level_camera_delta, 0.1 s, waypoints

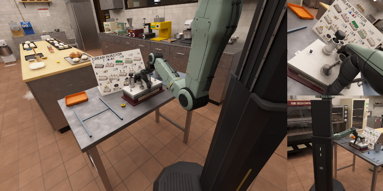R -40 462 871, -2 100 2, -63 -3 77, 115, tips 19 -24 141, 27 136 143, 5 137 143, -16 135 141. Base. Camera 535, -3 53 85, 100 6 0

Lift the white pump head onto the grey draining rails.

R500499500501500500500t500502501i500494503m500495503r500494503 B500500500
